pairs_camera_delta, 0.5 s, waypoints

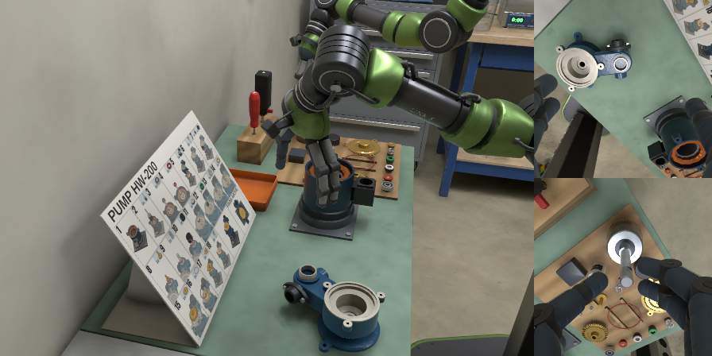R 125 -270 1531, -1 85 52, 70 -37 62, 26, tips 0 -22 145, 12 21 147, -12 21 147. L 61 0 886, -1 86 52, -55 -44 71, 116, tips 0 67 146, 12 -66 147, -12 -66 147. Base. Camera 740, 2 -85 -52

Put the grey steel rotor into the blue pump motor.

R: position x=-3 y=+62 z=+40 rotation rx=+0.1 ry=-0.1 rz=+0.1 grip=-13 thumb thumb_x=+0 thumb_y=+7 thumb_z=+0 index index_x=+0 index_y=-7 index_z=+0 middle middle_x=+0 middle_y=-8 middle_z=+0 | L: position x=+0 y=+0 z=+0 grip=+1 thumb thumb_x=+0 thumb_y=+0 thumb_z=+0 index index_x=+0 index_y=+0 index_z=+0 middle middle_x=+0 middle_y=+0 middle_z=+0 | base forward=-1 left=+0 turn_left=+0.0
